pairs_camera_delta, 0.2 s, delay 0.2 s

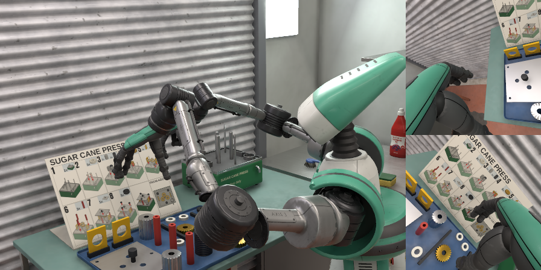R -82 68 1522, 4 96 26, -84 -11 52, 73, tips 15 3 125, 24 93 126, 6 91 125, -10 40 66, -21 39 59. L -143 95 1219, 4 96 26, 94 5 -33, 96, tips 15 12 123, 21 -106 124, 4 -106 125, -13 -107 122, -28 -104 102. Base. Camera 739, -4 -96 -26

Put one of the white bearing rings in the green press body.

R: position x=-3 y=+94 z=-20 rotation rx=+0.4 ry=+9.6 rz=+2.7 grip=-23 thumb thumb_x=+0 thumb_y=+12 thumb_z=+0 index index_x=+0 index_y=-10 index_z=+0 middle middle_x=+0 middle_y=-12 middle_z=+0 ring ring_x=-1 ring_y=+0 ring_z=+1 little little_x=+0 little_y=+0 little_z=+0 | L: position x=+0 y=+0 z=+0 | base forward=+0 left=+0 turn_left=+0.0
